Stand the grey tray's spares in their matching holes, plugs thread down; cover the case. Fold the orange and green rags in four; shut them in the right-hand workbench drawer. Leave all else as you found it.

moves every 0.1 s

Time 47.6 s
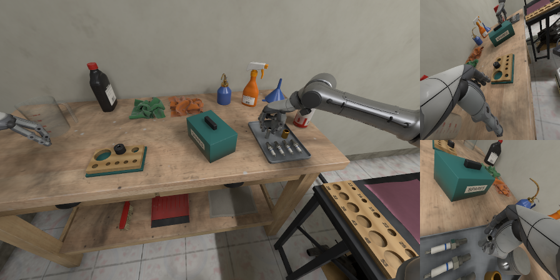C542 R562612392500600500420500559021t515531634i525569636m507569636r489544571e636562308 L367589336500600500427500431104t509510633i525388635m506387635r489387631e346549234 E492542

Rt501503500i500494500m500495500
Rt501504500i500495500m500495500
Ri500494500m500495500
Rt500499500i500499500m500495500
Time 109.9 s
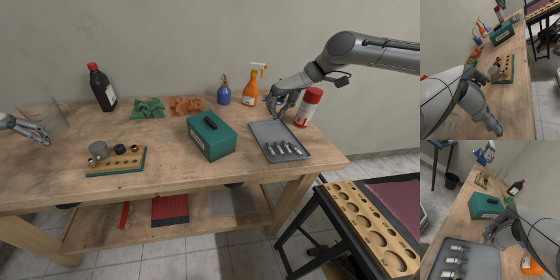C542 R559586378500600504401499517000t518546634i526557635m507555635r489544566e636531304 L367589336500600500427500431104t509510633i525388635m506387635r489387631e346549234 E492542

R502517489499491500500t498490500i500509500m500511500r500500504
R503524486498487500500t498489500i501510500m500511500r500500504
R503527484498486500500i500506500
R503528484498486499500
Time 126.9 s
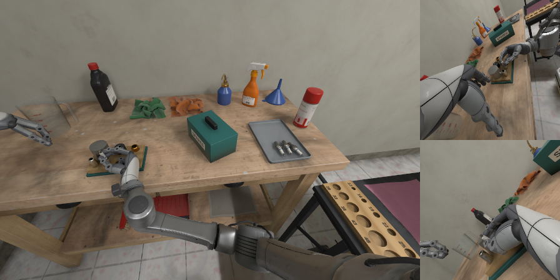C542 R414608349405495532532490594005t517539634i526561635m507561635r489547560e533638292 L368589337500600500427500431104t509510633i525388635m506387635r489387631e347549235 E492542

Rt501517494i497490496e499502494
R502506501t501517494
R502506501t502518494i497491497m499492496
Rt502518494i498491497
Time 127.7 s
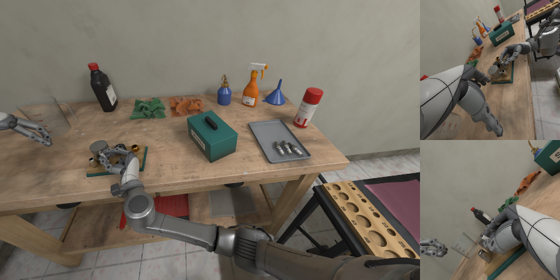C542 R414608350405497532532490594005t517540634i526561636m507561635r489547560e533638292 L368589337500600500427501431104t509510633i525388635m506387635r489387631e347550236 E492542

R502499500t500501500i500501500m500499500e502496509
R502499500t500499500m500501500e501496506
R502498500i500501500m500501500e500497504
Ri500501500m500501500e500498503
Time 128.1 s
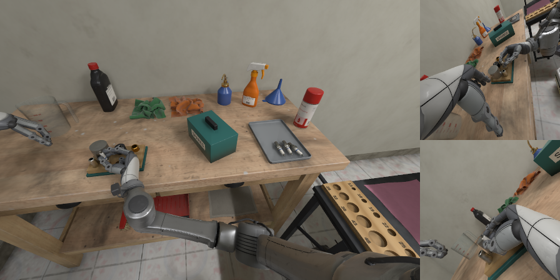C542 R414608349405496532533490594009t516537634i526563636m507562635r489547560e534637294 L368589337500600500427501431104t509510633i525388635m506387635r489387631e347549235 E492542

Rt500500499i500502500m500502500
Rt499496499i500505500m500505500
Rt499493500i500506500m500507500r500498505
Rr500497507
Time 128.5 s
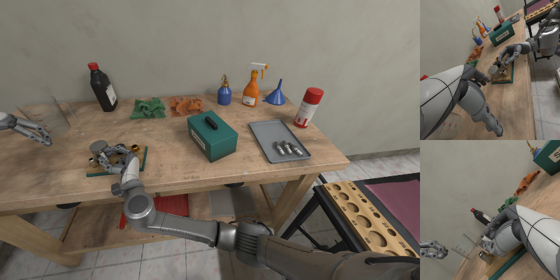C542 R415608350406495533533491594016t516534634i526567636m507566635r489546561e534637294 L368589337500600500427501431104t509510633i525388635m506387635r489387631e347549235 E492542

Rt500498501r500497507
Rr500499506
Rt500501500
Rr500500503
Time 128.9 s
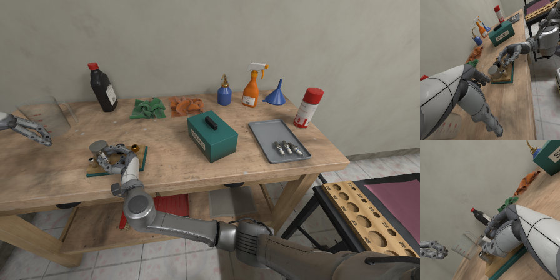C542 R415608350406495533533491594021t515532635i526569636m507569635r489544570e534637294 L368589337500600500427500431104t509510633i525388635m506387635r489387631e347549235 E492542

hold
hold
R506495497e505498507
R512489496e511495516
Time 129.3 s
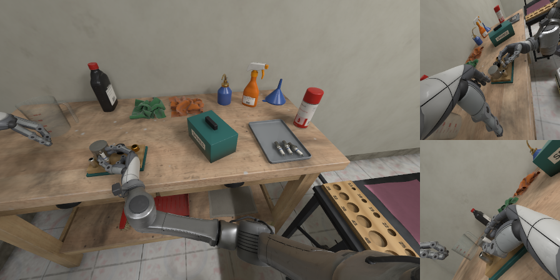C542 R416606349406495532533491594021t515532634i526569636m507569635r489544571e535637295 L368589337500600500427501431104t509510633i525388635m506387635r489387631e347549235 E492542

R516480496500499499500e515492521
R518472497500497496500e515491520
R521463500500495492500e517487524
R524458504500494488500e519480533
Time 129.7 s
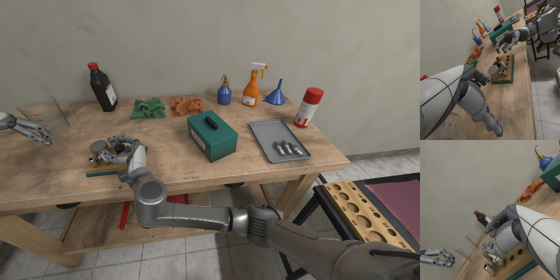C542 R424594349404504527527488596021t515532634i526569636m507569635r489544571e542633304 L368589337500600500427501431104t509510633i525388635m506387635r489387631e347549235 E492542

R527463508499492485500e525473539
R529473511499491485500e532468541
R531481513500491485500e537464540
R532486514500492484500e540461536
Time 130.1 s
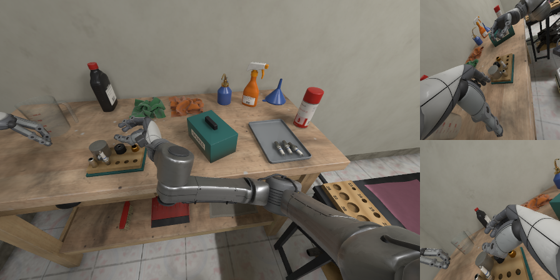C542 R436584354405526515511485598021t515532634i526569636m507569635r489544571e556620321 L368589336500600500427501431104t509510633i525388635m506387635r489387631e347549235 E492542

R532490515499492484500e541457533
R531491516499491484500t500502500i500497500m500498500e542453529
R531491516499491484500t500503499i500498499e542449525
R532492515500491484500t501508498i499495499m500496499r500500498e541447520
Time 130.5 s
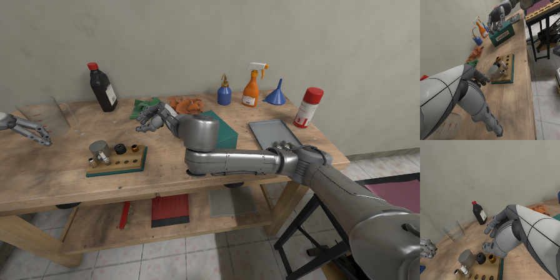C542 R450582360412548503494485599017t516534634i526567635m507568635r489544571e574600334 L368589336500600500427501431104t509510633i525388635m506387635r489387631e347549234 E492542

R532493516500491484500t500499500i500499500m500499500r500500501e539444516
R531492516499491483500t500503499i500498500m500498499r500500499
R531491516499492483500t499497501i500501500m500501500r500500501
R531492515499492484500t500501500i500499500m500499500
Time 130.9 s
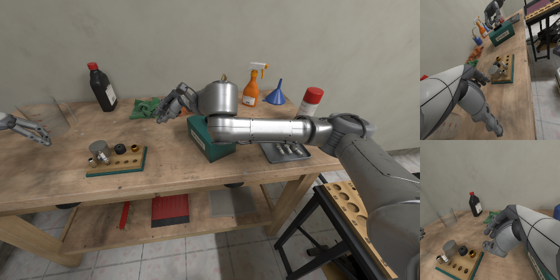C542 R462580366425566493480488597014t516536633i526565635m507566635r489544571e590576339 L367589336500600500427501431104t509510633i525388635m506387635r489387631e347549234 E492542

R531492515499491484500t500504499i499498499m500498499r500500499
R532493515499491484500t500508498i499496499m500496499r500500497
R534493514500490485500t500498501i500502501m500501501r500500501
R535495512502489485500i501503501
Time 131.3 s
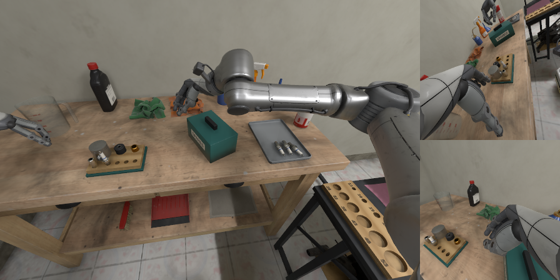C542 R478578373446582483463495593010t517538633i525564635m507565635r489543570e600555338 L367589336500600500427501431104t509510633i525388635m506387635r489387631e347549234 E492542

R537496510504488487500m500503501r500500502e516464490
R538499507504487489500
R540500504506486490500
R540502501507486492500
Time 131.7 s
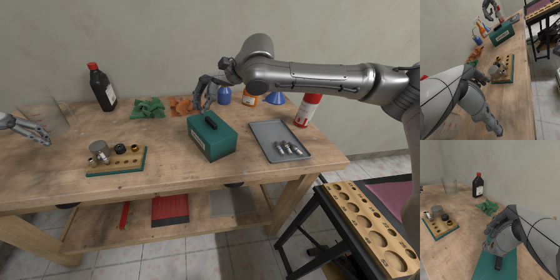C542 R495578376464591481444495583016t516534634i526566635m507567635r489543571e609542332 L367589336500600500427501431104t509510633i525388635m506387635r489387631e347549234 E492542

R540504500507485493500
R540504500507485493500
R540503500507485493500
R540503500507484493500
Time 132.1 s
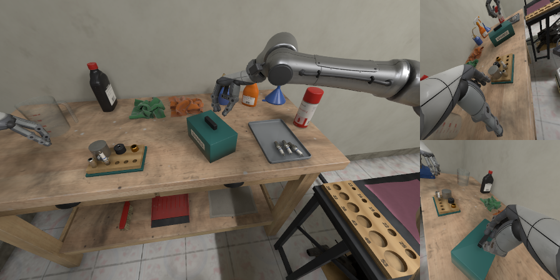C542 R512580377477596484427494568016t516534634i526566635m507567635r489543571e619540324 L367589336500600500427501431104t509510633i525388635m506387635r489387631e346549234 E492542

R540504500507484493500
R540504499507485493500
R540503499507485493500e514497486
R540504499507484493500e512497487
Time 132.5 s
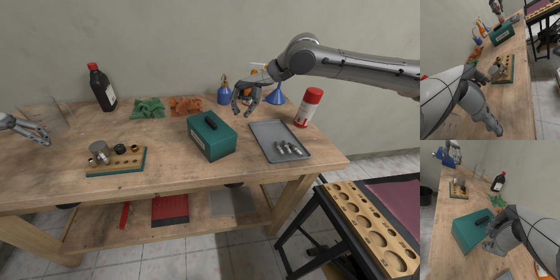C542 R530582377489599491413495549016t516534634i526566635m507567635r489543571e627539317 L367589336500600500427501431104t509510633i525388635m506387635r489387631e346549234 E492542

R540506499507484494500e512500487
R540508497506484494500e512500486
R539511495505483495500
R538514493504483496500
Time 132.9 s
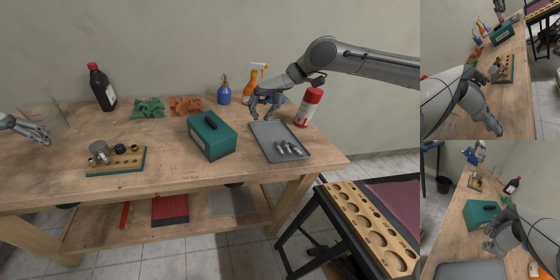C542 R547586377498600499403498525016t516534634i526566635m507567635r489543571e633538310 L367589336500600500427501431104t509510633i525388635m506387635r489387631e346549234 E492542

R537518491502482498500
R535522488501482499500
R534525487500482499500
R533527487500482499500
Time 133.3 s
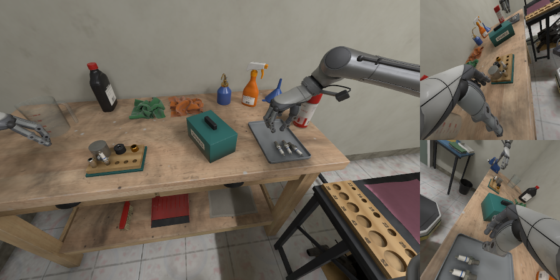C542 R562597372499600500400499498016t516534634i526566635m507567635r489543571e637542305 L367589336500600500427501431104t509510633i525388635m506387635r489387631e346549234 E492542

R528529489500485499500
R522530491499489499500
R512528494499493500500
R504525497e498507504
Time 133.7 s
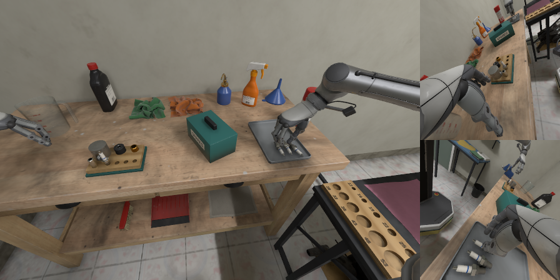C542 R570609369499600500401499484016t516534634i526566635m507567635r489543571e639547303 L367589336500600500427500431104t509510633i525388635m506387635r489387631e346549234 E492542

R501519499e498506504
R500513499
hold
R501501499
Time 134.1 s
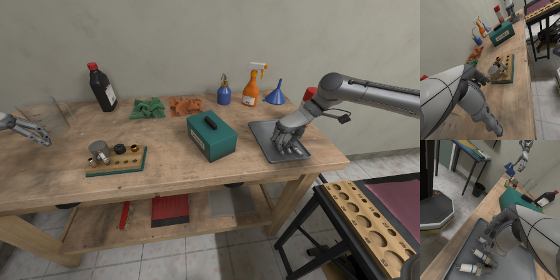C542 R570614369499600500401499484016t516534634i526566635m507567635r489543571e639549303 L367589336500600500427500431104t509510633i525388635m506387635r489387631e346549234 E492542

R501499499
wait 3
R500500499
hold
hold
R500499499
hold
hold
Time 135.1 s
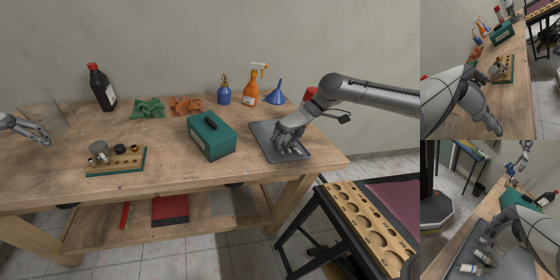C542 R570614369500600500401499484016t516534634i526566635m507567635r489543571e639549303 L367589336500600500427500431104t509510633i525388635m506387635r489387631e346549234 E492542

R500501499
R500504499
R500507499
R500508500
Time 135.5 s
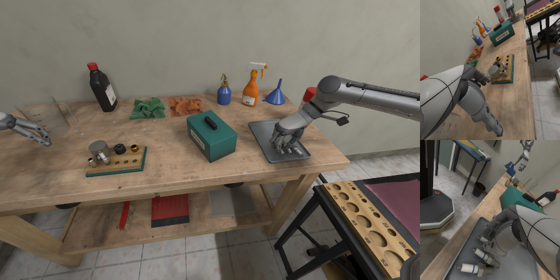C542 R570617369500600500401500484016t516534634i526566635m507567635r489543571e639550304 L367589336500600500427500431104t509510633i525388635m506387635r489387631e346549234 E492542

R499508500
R499506499
R500504499
R501503499
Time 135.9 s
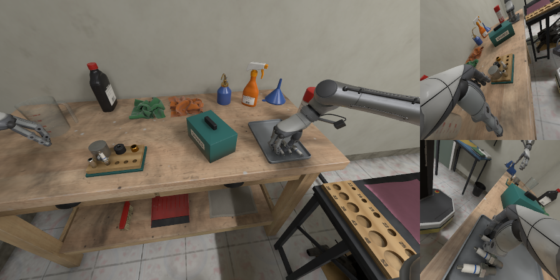C542 R569620369499600500401499484016t516534634i526566635m507567635r489543571e639551304 L367589336500600500427500431104t509510633i525388635m506387635r489387631e346549234 E492542

hold
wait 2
Rt501504500i500497500m500497500
Rt501505500i500495500m500495500
Rt501505500
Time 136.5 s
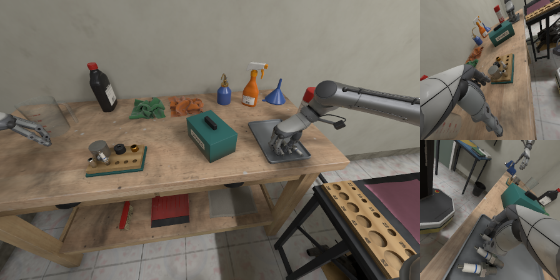C542 R569620369500600500401499484011t516537634i526564635m507564635r489543571e639551304 L367589336500600500427500431104t509510633i525388635m506387635r489387631e346549234 E492542

Rt501505500i500495500m500495500
Rt500504499i499498499m500499499
Rt501510497i499496498m500496498r500500498
Rt502516494i498493497m499493496r500500497
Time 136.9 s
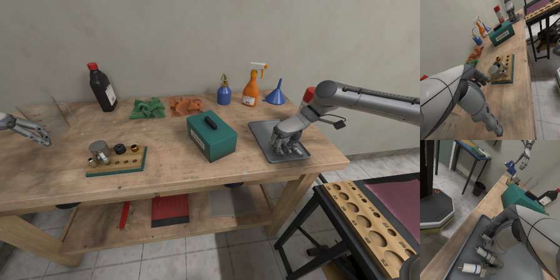C542 R569620369500600500401500484009t516538635i526563635m507563635r489544571e639551304 L367589336500600500427500431104t509510633i525388635m506387635r489387631e346549235 E492542

Rt502518493i498492497m499492496r500500497
Rt502517494i498491497m499491496r500500497
Rt501516494r500500497
Rt501516495i499490497r500500497
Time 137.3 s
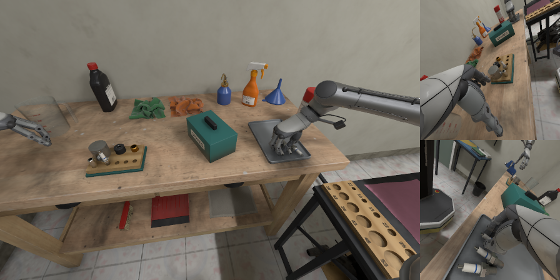C542 R569620369500600500401499484007t517540634i525563635m506562635r489544567e639551304 L367589336500600500427500431104t509510633i525388635m506387635r489387631e346549234 E492542

Rt501516494m500492497r500500497
Rt501517494i499491497r500501497
R500498499t501517494r500501497
R500497499t501517494r500501497
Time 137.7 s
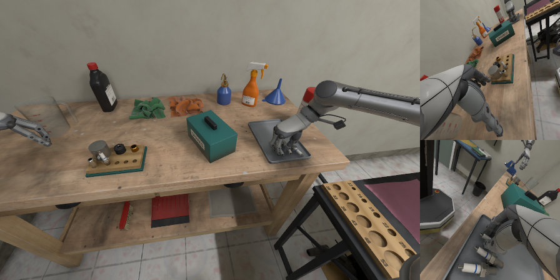C542 R569620369500600500401499484007t517539634i526562635m507562635r489544563e639551304 L367589336500600500427500431104t509510633i525388635m506387635r489387631e346549234 E492542

R500496499t501517494r500501498
R501494499t501517494
R501493499t501517494r500502499
R500492499t501517494
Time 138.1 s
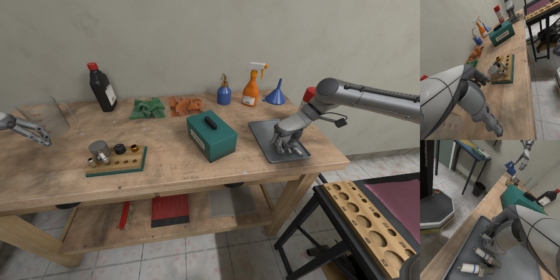C542 R570618369500600500401500484007t517539634i526562635m507562635r489546561e639551304 L367589336500600500427500431104t509510633i525388635m506387635r489387631e346549234 E492542

R500491499t501517494
R500491499t501517494
R500493499t501517494
Rt501517494
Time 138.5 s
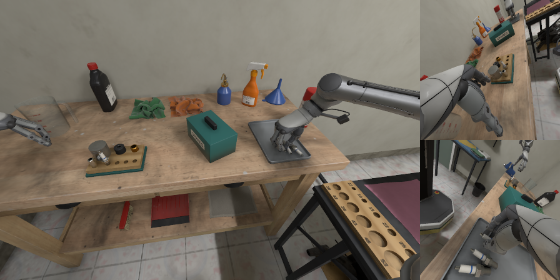C542 R569614369500600500401499484007t517539634i526562635m507562635r489547560e639549304 L367589336500600500427500431104t509510633i525388635m506387635r489387631e346549234 E492542

Rt501517494
Rt501517494m499492496
Rt501517494
R501496499t501517494
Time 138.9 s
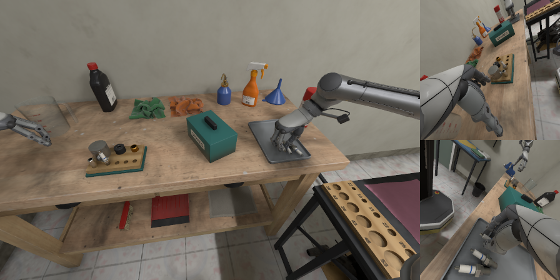C542 R569614369500600500401499484007t517539634i526562635m507562635r489547560e639549304 L367589336500600500427500431104t509510633i525388635m506387635r489387631e346549234 E492542

R501490499t501517494
R499482499t501517494
R496476500500502500500t501517494
R491471504500507500500t501517494e497488503
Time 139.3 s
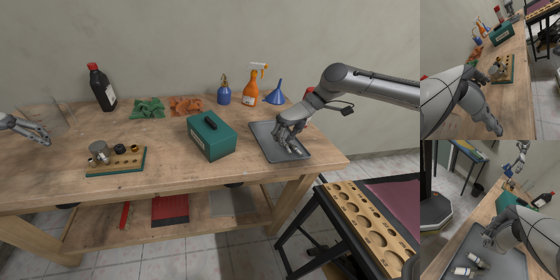C542 R568606369500600500401500486007t517539634i526562635m507562635r489547560e639547303 L367589336500600500427500431104t509510633i525388635m506387635r489387631e346549234 E492542

R483467508500512500500t501517494e495486505
R477466510500515500500t501517494
R474468511500517500500t501517494
R473470512501517500500t501517494
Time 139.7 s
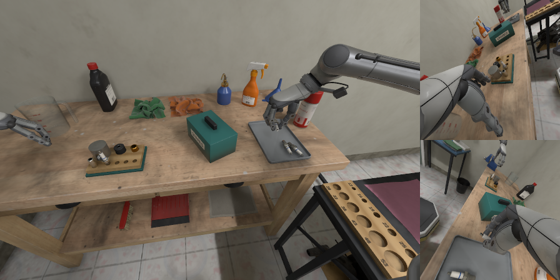C542 R558592374500600499400500510007t517539634i526562635m506562635r489547560e637541305 L367589336500600500427500431104t509510633i525388635m506387635r489387631e346549234 E492542

R473471512500517501500t500517494
R471474510499518502500t500517494
R468477508499518502500t500517494
R466481505497517503500t500517494
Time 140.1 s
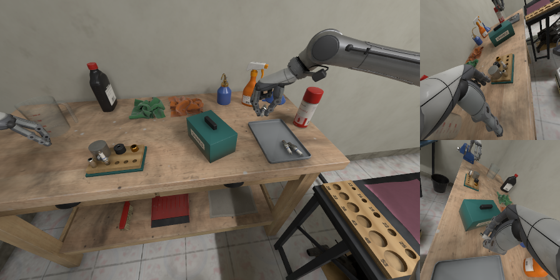C542 R544581379498600497406499535007t517539634i526562635m506562635r489547560e632538311 L367589336500600500427500431104t509510633i525388635m506387635r489387631e346549234 E492542

R464485504496516505500t500517494e485493516
R462489501495516506500t500517494e485495516
R461492499494515506500t500517494
R461495497494515507500t500517494
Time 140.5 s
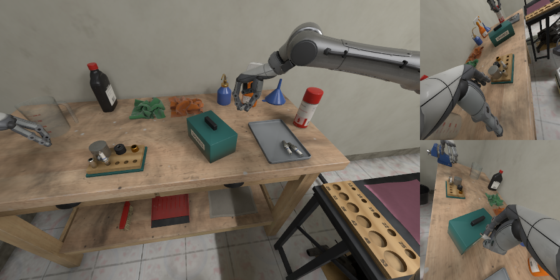C542 R527578379489599490417496556007t517539634i526562635m506562635r489547560e626536318 L367589336500600500427500431104t509510633i525388635m506387635r489387631e346549234 E492542

R460496497493515508500t500517494
R460495497493514508500t500517494
R460495496493514508500t500517494
R461496496493515507500t500517494e479501517
